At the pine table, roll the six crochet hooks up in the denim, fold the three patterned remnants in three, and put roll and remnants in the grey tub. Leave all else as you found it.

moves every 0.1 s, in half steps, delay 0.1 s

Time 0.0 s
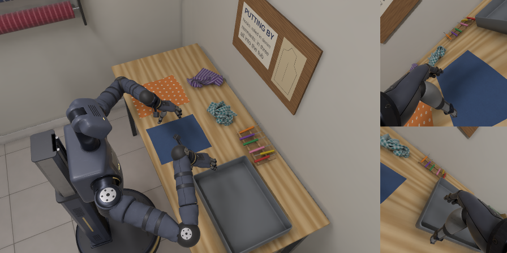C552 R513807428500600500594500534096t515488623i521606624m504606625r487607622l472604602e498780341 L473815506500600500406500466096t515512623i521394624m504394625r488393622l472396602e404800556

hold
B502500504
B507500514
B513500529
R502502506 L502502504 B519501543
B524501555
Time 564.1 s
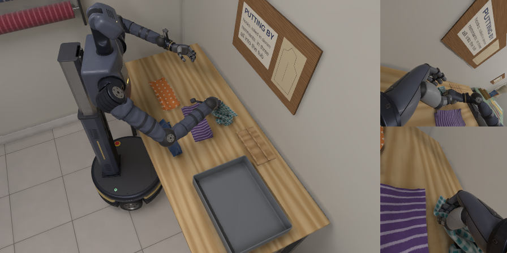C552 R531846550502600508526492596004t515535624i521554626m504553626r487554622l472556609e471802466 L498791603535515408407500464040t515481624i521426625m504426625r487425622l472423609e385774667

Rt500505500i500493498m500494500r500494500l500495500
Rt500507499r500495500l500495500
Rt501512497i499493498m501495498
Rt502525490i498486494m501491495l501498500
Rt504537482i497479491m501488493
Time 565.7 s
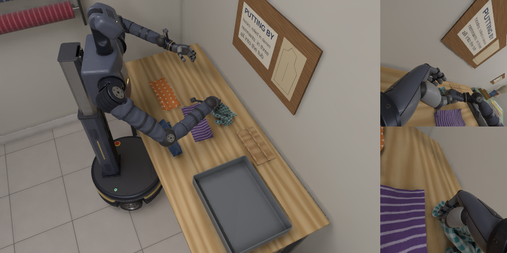C552 R531844550502600508526492596000t516539625i521551626m504549626r487547622l473549609e472801466 L498791603535515408407500464040t515481624i521426625m504426625r487425622l472423609e385774667

R503472501
R503468501
R503466501500502500500
R502462499503504497500
R502458499507508495500
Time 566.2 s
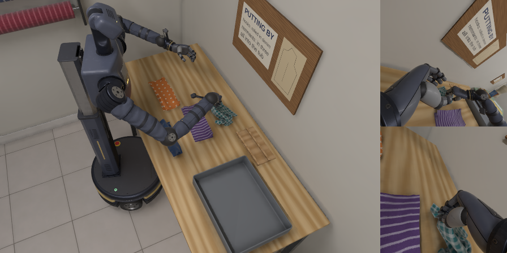C552 R532836551502600508527491596000t516539625i521551626m504549626r487547622l473549609e474799466 L498791603535515408407500464040t515481624i521426625m504426625r487425622l472423609e385774667

R504452500508510494500
R504446500508510494500
R503440501508508494500
R503438501508508494500
R503436503508510494500
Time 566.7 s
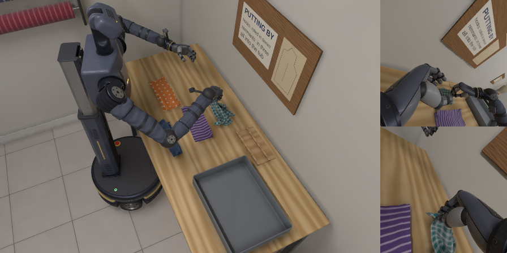C552 R533821551509598515534482592000t516539625i521551626m504548626r487547622l473549609e474798462 L498791603535515408407500464040t515481624i521426625m504426625r487425622l472423609e385774667

R503432503508510494500
R503432501508510494500
R503432501508508494500
R503432501508508494500
R500434500508510494500
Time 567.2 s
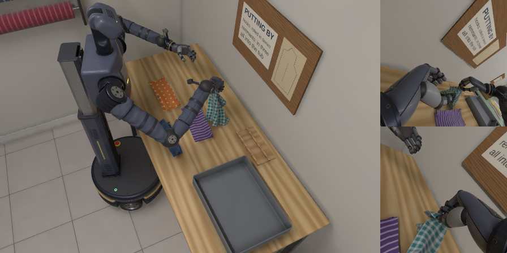C552 R534803552516596522541473587000t516539625i521551626m504548626r487547622l473549609e476795461 L498791603535515408407500464040t515481624i521426625m504426625r487425622l472423609e385774667

R498438501508510494500
R496438502510510494500
R494438502510512494500
R494438502510512494500
R493436503510512494500
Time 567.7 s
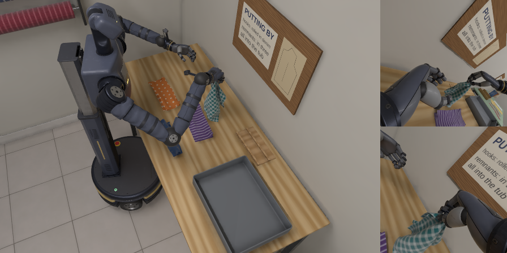C552 R534785553524593529548463579000t516539625i521551626m504548626r487547622l473549609e478792461 L498791603535515408407500464040t515481624i521426625m504426625r487425622l472423609e385774667

R491436504510510494500
R491436504510510494500
R489438505510512494500
R489440505511512491500
R489440505510512492500
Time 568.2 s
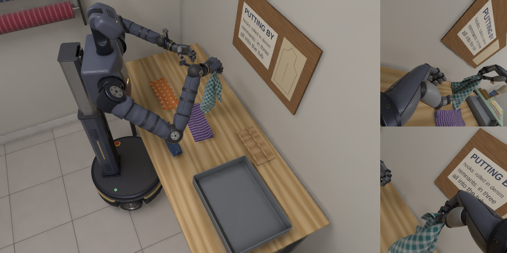C552 R532766554535587535554451569000t516539625i521551626m504548626r487547622l473549609e481789464 L498791603535515408407500464040t515481624i521426625m504426625r487425622l472423609e385774667

R487442505510512494500
R487446505510512494500
R489450505510510494500
R487452505508508494500
R485454506507508495500
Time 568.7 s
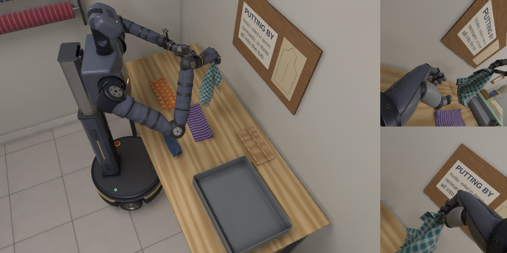C552 R529753556543582539557442559000t516539625i521551626m504548626r487547622l473549609e483786468 L498791603535515408407500464040t515481624i521426625m504426625r487425622l472423609e385774667

R485454506507508495500
R485456506507508495500
R483458505507506495500
R481462506507506495500e516470502
R480462504505506496500e518460492
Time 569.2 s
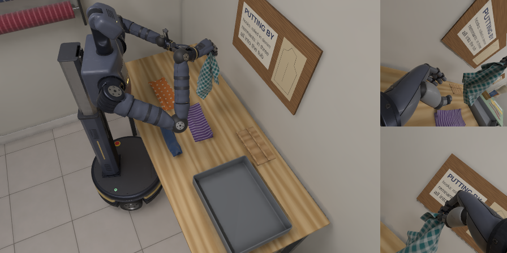C552 R525741557549577541558436551000t516539625i521551626m504548626r487547622l473549609e486782473 L498791603535515408407500464040t515481624i521426625m504426625r487425622l472423609e385774667

R480464504505508496500e514466503
R479466507507506495500e510476513
R483474505506504498500e508482510
R488482503504504498500e507480501
R494492500e504486498
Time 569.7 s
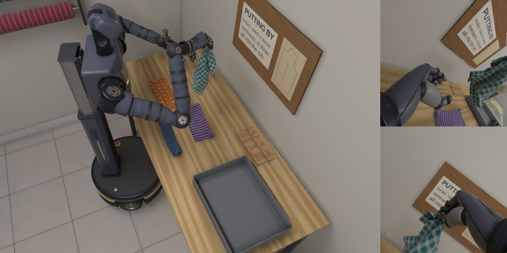C552 R520732559554573541558432545000t516539625i521551626m504548626r487547622l473549609e490774474 L498791603535515408407500464040t515481624i521426625m504426625r487425622l472423609e385774667

hold
R500500500
hold
hold
hold
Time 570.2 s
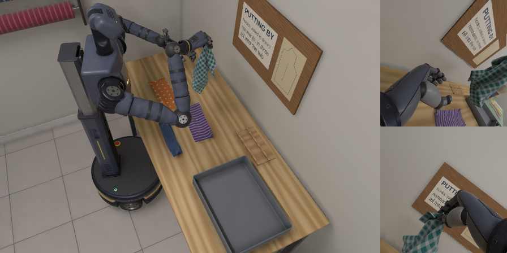C552 R520732559554573541558432544000t516539625i521551626m504548626r487547622l473549609e490772474 L498791603535515408407500464040t515481624i521426625m504426625r487425622l472423609e385774667

hold
hold
hold
hold
hold
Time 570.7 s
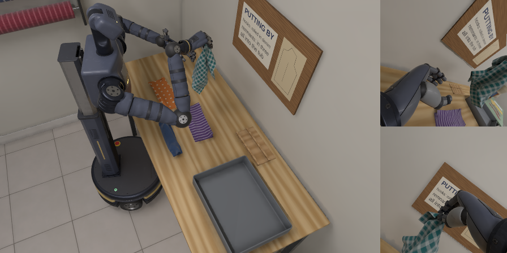C552 R520732559554573541558432544000t516539625i521551626m504548626r487547622l473549609e490772474 L498791603535515408407500464040t515481624i521426625m504426625r487425622l472423609e385774667

hold
hold
hold
hold
hold
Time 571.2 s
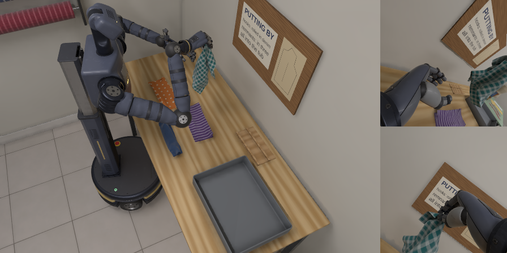C552 R520732559554573541558432544000t516539625i521551626m504548626r487547622l473549609e490772474 L498791603535515408407500464040t515481624i521426625m504426625r487425622l472423609e385774667

hold
hold
hold
hold
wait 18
L503480497501498497500t500495500i500505500m500505500r500505500l500505500
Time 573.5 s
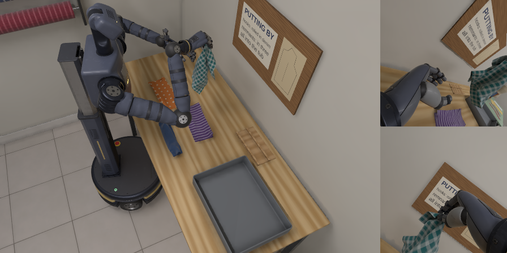C552 R520732559554573541558432544000t516539625i521551626m504548626r487547622l473549609e490772474 L498791603535515408407500464040t515481624i521426625m504426625r487425622l472423609e385774667

L508458494502496495500
L515438489503494492500i500501500m500501500
L520424485502494490500t501488498i500505499m500502500
L521424483502494490500t500496499i500503500m500501500e534446518
L521430483502494490500t500502500i500501500e539440516
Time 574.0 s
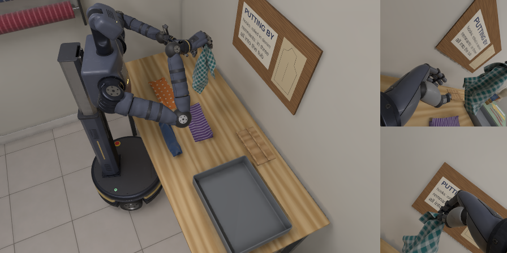C552 R520732559554573541558432544000t516539625i521551626m504548626r487547622l473549609e490772474 L501778601540515409408506461029t515473624i521430625m504429625r487430622l472428609e389768670

L518438482502494488500
L517448484502492490500
L515456483503494492500
L515466483502496495500
L515474483500498496500
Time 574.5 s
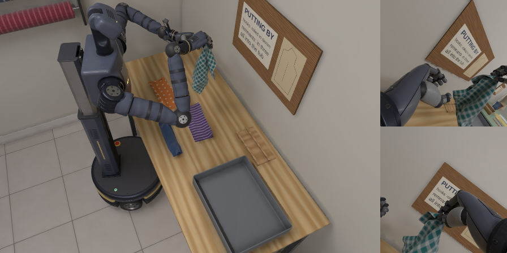C552 R520732559554573541558432544000t516539625i521551626m504548626r487547622l473549609e490772474 L506763596546514412412515456029t515475624i521431625m504431625r487430622l472428609e398757672

L513474484501498497500
L512476482501498497500
L512476482
L514480481501498497500
L514478481
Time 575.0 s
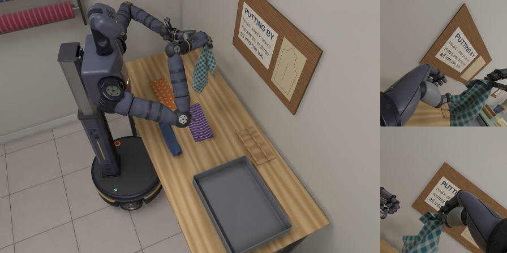C552 R520732559554573541558432544000t516539625i521551626m504548626r487547622l473549609e490772474 L510756591548513413413517454029t515475624i521431625m504431625r487430622l472428609e405755672

L513478479501498497500e534466499
L519474473501498497500e544462497
Re500502500 L522474465501498497500e554458490
L525476461502496495500e557462487
L523482462502496495500e553470487
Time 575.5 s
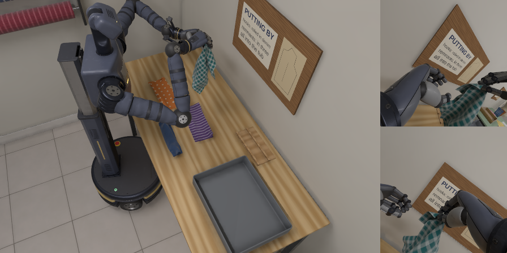C552 R520732559554573541558432544000t516539625i521551626m504548626r487547622l473549609e490772474 L515750585550512414414520453029t515475624i521431625m504431625r487430622l472428609e416745671

L520490466e550480484
L518496471e543486484
L515500474e536490487
L513502475e534492483
L514504477
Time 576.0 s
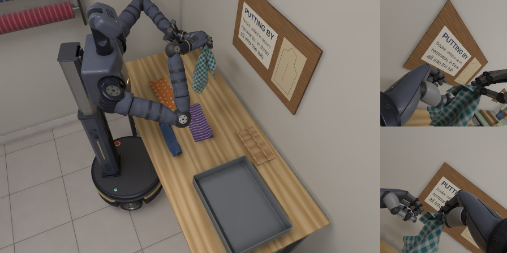C552 R520732559554573541558432544000t516539625i521551626m504548626r487547622l473549609e490772474 L520747576552512415415522452029t515475624i521431625m504431625r487430622l472428609e428740667

L513504479
L509502485
L504504490
L502502495
L501500497
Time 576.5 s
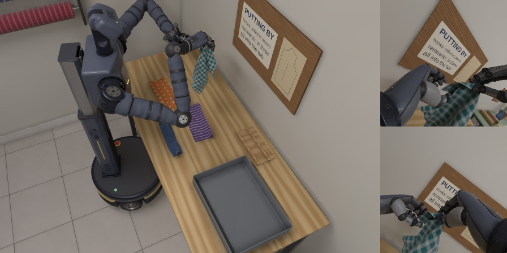C552 R520732559554573541558432544000t516539625i521551626m504548626r487547622l473549609e490772474 L523748571552512415415522452029t515475624i521431625m504431625r487430622l472428609e435739665

hold
hold
hold
L497500499t500498500i500503500m500503500r500504500l500504500
L497502497t500496500i500504500m500505500r500506500l500505500
Li500504500r500506500l501505500
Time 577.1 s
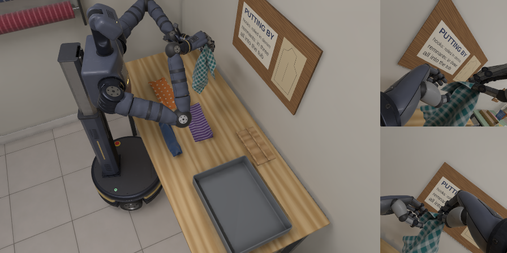C552 R520732559554573541558432544000t516539625i521551626m504548626r487547622l473549609e490772474 L523748571552512415415522452025t515473624i521434625m504433625r487434622l472431609e435739664

L499500498t500497500i500504500m500505500r500506500l501506500
Lt500497500i500504500m500505500r500506500l500505500
Lt500497500i500504500m500505500r500506500l500505500
Lt500497500i500504500m500505500r500506500l500505500
Lt500497500i500505500m500505500r500506500l500505500
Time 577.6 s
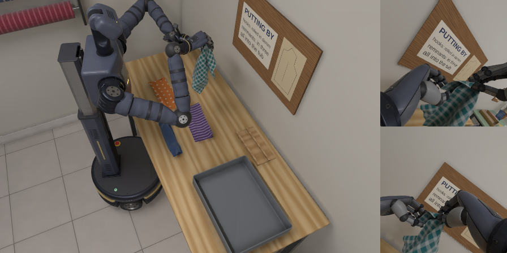C552 R520732559554573541558432544000t516539625i521551626m504548626r487547622l473549609e490772474 L523749570552512415415522452014t515469624i521439625m504440625r487442622l472439609e435739664

Lt500496500i500505500m500505500r500506500l500505500
Lt500496500i500505500m500505500r500506499l500505500
Lt500496500i500505500m500505500r500506499l500506500
Lt499496500i500505500r500502500
Lt499496500i500504500r500498500l500501500
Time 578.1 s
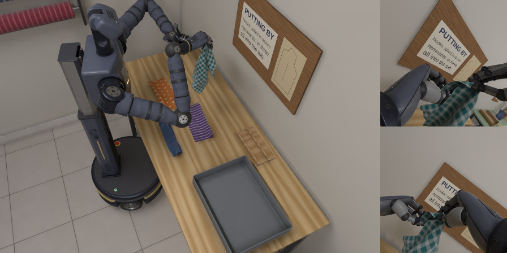C552 R520732559554573541558432544000t516539625i521551626m504548626r487547622l473549609e490772474 L523749570552512415415522452001t516464624i521447626m504448625r487452621l472447609e435739664

Lt500496500i500506499m500505500r500501500l500503500
Lt500495500
Lt500493499
Lt501486496i499509497m501504498
Lt503473489i498516493m501509495
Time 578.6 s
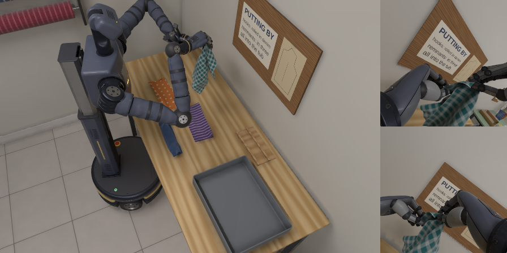C552 R520732559554573541558432544000t516539625i521551626m504548626r487547622l473549609e490772474 L523749570552512415415522452000t515463626i522449626m504451627r487453621l472451609e435739664

Lt505462480i497523489m501512493
hold
hold
hold
hold
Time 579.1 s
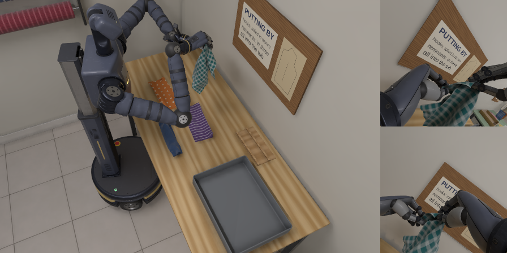C552 R520732559554573541558432544000t516539625i521551626m504548626r487547622l473549609e490772474 L523749570552512415415522452000t514460625i522448626m506452626r487453621l472451609e435739664

hold
hold
hold
hold
hold
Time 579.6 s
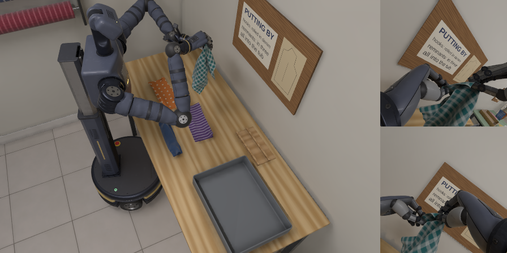C552 R520732559554573541558432544000t516539625i521551626m504548626r487547622l473549609e490772474 L523749570552512415415522452000t514460625i522448626m506452626r487453621l472451609e435739664

hold
hold
hold
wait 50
Rt504534483i497480491m501491495r500501500l499501500
Rt502518492i499493497m500502498r500509501l498509501
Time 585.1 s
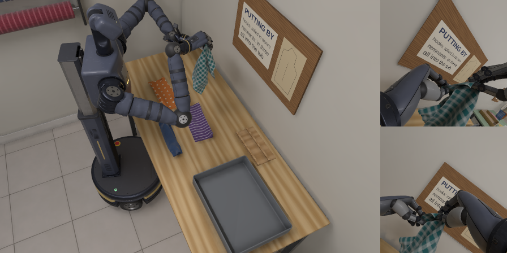C552 R520732559554573541558432544000t516539625i521551626m504548626r487547622l473549609e490772474 L523749570552512415415522452000t514460624i522448626m506451626r487453621l472451609e435739664

Rt500494498i499512500m500515500r500516501l498520501
Rt499482500i500520501m500519501r499522500l500521500
Rt500479501i499521500m501515500r500517500
Rt500486501i500513499m500512500r501509499l501508499
Rt500496500m500506500r501503499l501504500
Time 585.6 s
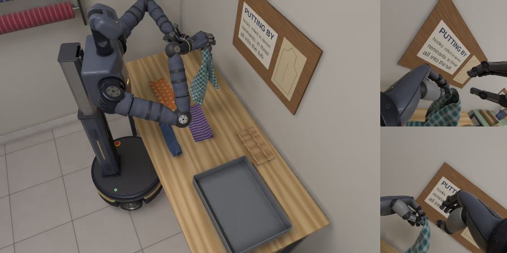C552 R520732559554573541558432544034t515521625i521572626m504569625r487572622l472573609e490772474 L523749570552512415415522452000t514460624i522448626m506451626r487453621l472451609e435739664

Ri500501499l501502500
Rr500501500
hold
hold
hold
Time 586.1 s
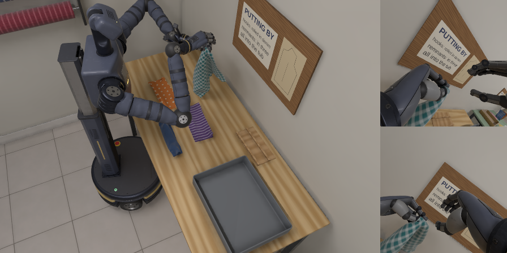C552 R520732559554573541558432544037t515521624i521573625m504572626r488573622l472575609e490772474 L523749570552512415415522452000t514460624i522448626m506451626r487453621l472451609e435739664

R499498498
hold
R499496498
R499496498
R499496498
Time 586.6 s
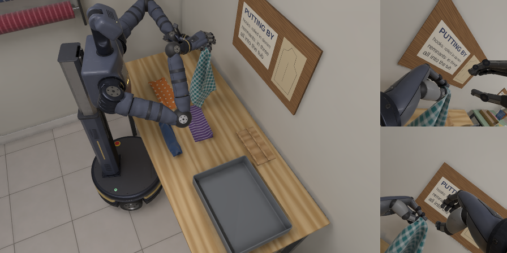C552 R520731559554573541558432544037t515521624i521573625m504572626r488573622l472575609e490772474 L523749570552512415415522452000t514460624i522448626m506451626r487453621l472451609e435739664

R498496496
R500494494
R499492492
R499490483
R500484470 L499498503
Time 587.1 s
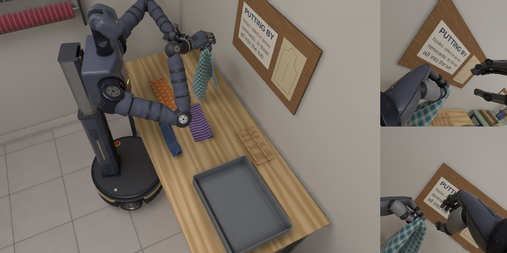C552 R519730557554573541558432544037t515521624i521573625m504572626r488573622l472575609e490771473 L523749570552512415415522452000t514460624i522448626m506451626r487453621l472451609e435739664

R501480456
R503480449 L499496503
R507488449503500503500 L499496503504500498500
R513498453509498511500 L499494503511502495500
R517508454514496518500 L499492503517504493500
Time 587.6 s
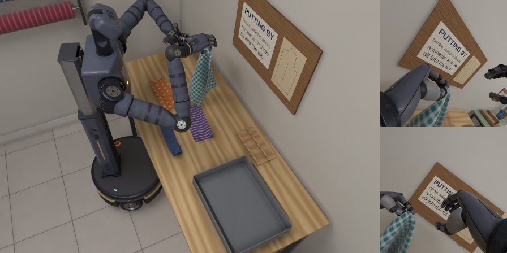C552 R521726545553573543559432543037t515521624i521573625m504572626r488573622l472575609e490770466 L523748571552513415415524452000t514460624i522448626m506451626r487453621l472451609e434739665

R519518453517496521500 L497490503520504492500e490476502
R519524453518496523500 L496488502520504492500e491466499
R519530453518496523500 L496484500520504492500e491466499
R518536456520498522500 L496484502520504492500e487466501
R516540461518498523500 L494484502522504491500e488468498
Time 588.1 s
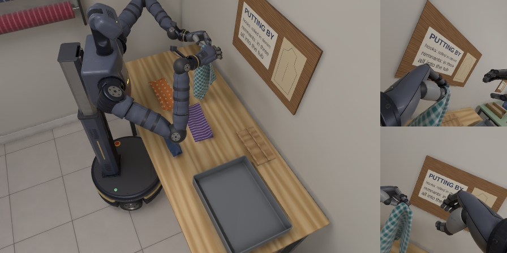C552 R525732533536574557571439535036t515521624i521573625m504572626r488573622l472575609e484779457 L522745572550525417416539461000t514460624i522448626m506451626r487453621l472451609e432733665

R515540468518496523500 L496486502522504491500e488468498
R512538476517496521500 L496484502520504492500e490468496
R508538484517496521500 L496486500522504491500e490470496
R505538491518496523500 L496486500524504490500e490470496
R504540494518496523500 L496486502526504489500e491470493
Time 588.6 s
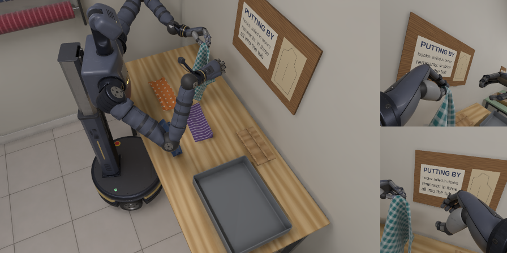C552 R528742526519568570582449527036t515521624i521573625m504572626r488573622l472575609e476791453 L521742572549537422419553474000t514460624i522449626m506451626r487453621l472451609e429724664

R505540496518496523500 L498486501526504489500e489468494
R507542495518496523500 L497486499526504489500
R507544495517498521500 L495486498526506489500
R507544495519498520500 L495486498527506491500
R506546498520496522500 L496486500527504491500
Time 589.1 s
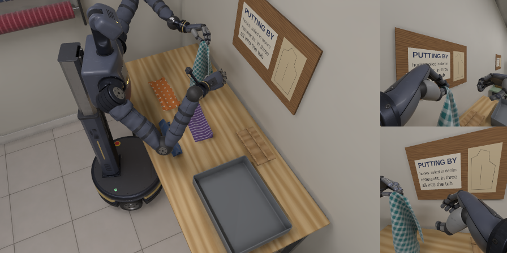C552 R529753526504557582590463522036t515521624i521573625m504572626r488573622l472575609e469801454 L520739572550551430424565492000t514459624i522449626m506451626r487453621l472451609e426716663

R507548497518496523500 L496486500526504489500
R507550497518496523500 L497488497526506489500
R506550500517496521500 L497488497526506489500
R506552500517496521500 L497488497526504489500
R506554500518496523500 L495486498526504489500
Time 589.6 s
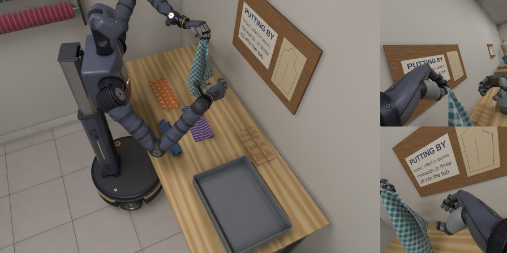C552 R530766525490541591595478521036t515521624i521573625m504572626r488573622l472575609e460809456 L519736573553561442431572513000t514459624i522449626m506451626r487453621l472451609e423708660

R506556500518496523500 L495486498526504489500
R508558499517496521500 L495488498526504489500
R509558501517498521500 L497488497526506489500
R507554501517498521500 L497488497524506490500
R504544500513498516500 L497492497518504492500
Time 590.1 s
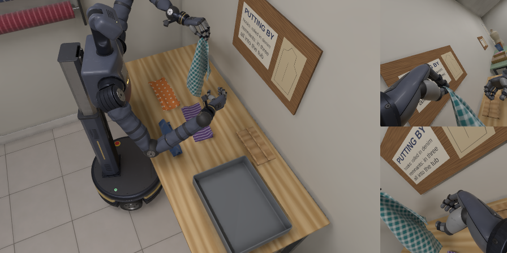C552 R532781526480522596598495522036t515521624i521573625m504572626r488573622l472575609e452816460 L518732572557568455440573533000t514459624i522449626m506451626r487453621l472451609e420699655

R503530501508498510500 L497494497511502495500
R500514500504498505500 L497498499506500498500
R500502500 L500500500
hold
hold
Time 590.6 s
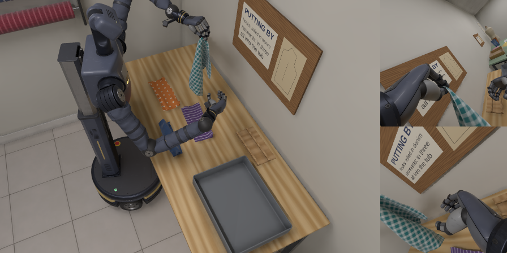C552 R532786526477515596597500523036t515521624i521573625m504572626r488573622l472575609e449818462 L518732572559570460443572539000t514459624i522449626m506451626r487453621l472451609e418695653

hold
hold
hold
hold
hold
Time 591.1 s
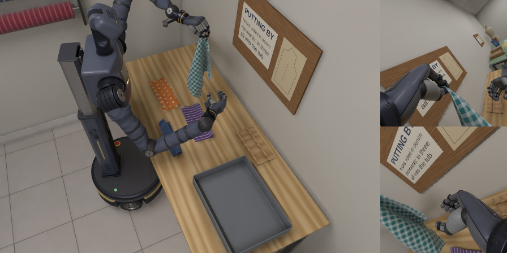C552 R532786526477515596597500523036t515521624i521573625m504572626r488573622l472575609e450818462 L518732572559570459443572539000t514459624i522449626m506451626r487453621l472451609e419695653

hold
hold
hold
hold
hold
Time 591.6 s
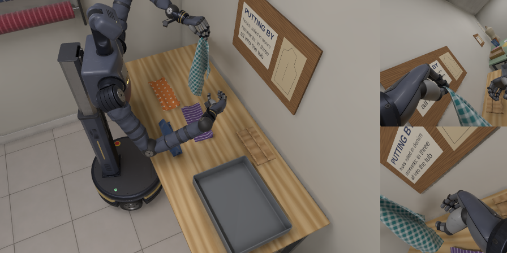C552 R532786526477515596597500523036t515521624i521573625m504572626r488573622l472575609e450818462 L518732572559570459442572539000t514459624i522449626m506451626r487453621l472451609e419695653

hold
hold
hold
hold
hold
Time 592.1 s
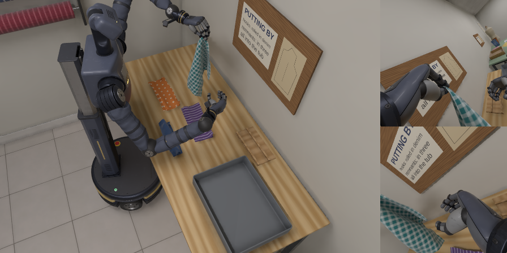C552 R532786526477515596597500523036t515521624i521573625m504572626r488573622l472575609e450818462 L518732572559570459442572539000t514459624i522449626m506451626r487453621l472451609e419695653

hold
hold
hold
hold
hold
